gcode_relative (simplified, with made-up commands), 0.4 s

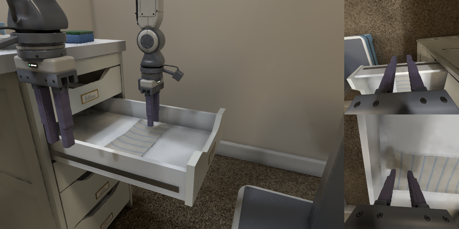R 637 -100 505, -1 0 -100, 0 100 0, 28. L 642 239 609, 0 0 -100, 100 0 0, 24. Camera 339 478 797, 35 -86 -39, -92 -38 2

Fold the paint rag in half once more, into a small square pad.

T1 G91 G1 X-0.6 Y-0.2 Z-14.2
